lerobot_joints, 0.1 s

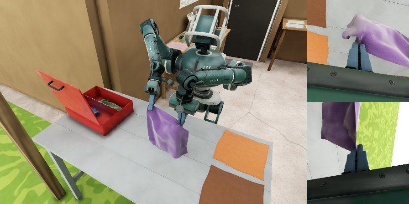R joints 150 13 -143 103 96 -24 -24, 570 -47 291, 72 27 -64, 60 23 77, 2. L joints 120 11 -111 48 121 -99 34, 576 119 294, 1 -2 -100, 1 -100 2, 3. Torso joints 359. Base. Camera 1115 339 833, -66 -45 -60, -55 84 -2
{"right_j1.pos": 149.6, "right_j2.pos": 13.2, "right_j3.pos": -142.9, "right_j4.pos": 102.8, "right_j5.pos": 96.1, "right_j6.pos": -23.5, "right_j7.pos": -24.2, "right_grip.pos": 2, "left_j1.pos": 119.8, "left_j2.pos": 11.3, "left_j3.pos": -110.6, "left_j4.pos": 47.8, "left_j5.pos": 121.4, "left_j6.pos": -99.0, "left_j7.pos": 34.4, "left_grip.pos": 2, "t1.pos": 358.7, "forward.pos": 0.0, "left.pos": 0.0, "turn_left.pos": 0.0}

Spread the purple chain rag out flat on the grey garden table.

{"right_j1.pos": 149.6, "right_j2.pos": 13.3, "right_j3.pos": -142.9, "right_j4.pos": 102.8, "right_j5.pos": 96.0, "right_j6.pos": -23.5, "right_j7.pos": -24.3, "right_grip.pos": 0, "left_j1.pos": 119.8, "left_j2.pos": 11.3, "left_j3.pos": -110.5, "left_j4.pos": 47.8, "left_j5.pos": 121.3, "left_j6.pos": -99.0, "left_j7.pos": 34.4, "left_grip.pos": 3, "t1.pos": 358.7, "forward.pos": 0.0, "left.pos": -0.2, "turn_left.pos": 0.0}
